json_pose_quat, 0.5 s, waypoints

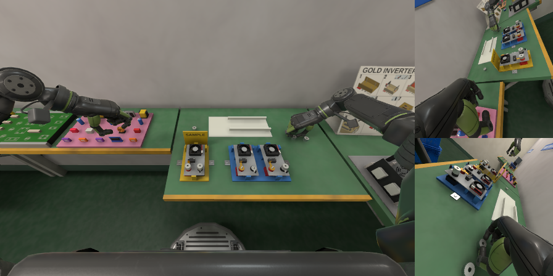R 517 -401 4, 0 0 -100, 0 100 0, 6, tips 17 31 107, 18 61 108, 7 43 69, -9 41 61, -21 40 55. L 421 303 149, 0 0 -100, -57 82 0, 15, tips 17 -26 106, 17 -68 108, 6 -44 74, -10 -40 66, -21 -39 60. Base. Head 0 50. Camera 99 0 496, 64 0 -77, 0 -100 0
{"right": {"position": [0.517, -0.401, 0.004], "rotation": [0.000, 0.002, 1.000, 0.000], "gripper": 0.006, "thumb": [0.017, 0.031, 0.107], "index": [0.018, 0.061, 0.108], "middle": [0.007, 0.043, 0.069], "ring": [-0.009, 0.041, 0.061], "little": [-0.021, 0.040, 0.055]}, "left": {"position": [0.421, 0.303, 0.149], "rotation": [0.002, 0.299, -0.954, 0.000], "gripper": 0.015, "thumb": [0.017, -0.026, 0.106], "index": [0.017, -0.068, 0.108], "middle": [0.006, -0.044, 0.074], "ring": [-0.010, -0.040, 0.066], "little": [-0.021, -0.039, 0.060]}, "base": [0.000, 0.000, 0.000], "head": [-0.002, 0.872]}

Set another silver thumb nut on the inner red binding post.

{"right": {"position": [0.516, -0.400, 0.012], "rotation": [0.000, -0.002, 1.000, 0.000], "gripper": 0.000, "thumb": [0.017, 0.036, 0.104], "index": [0.019, 0.054, 0.105], "middle": [0.007, 0.043, 0.064], "ring": [-0.010, 0.041, 0.057], "little": [-0.021, 0.041, 0.052]}, "left": {"little": [-0.021, -0.039, 0.059]}}
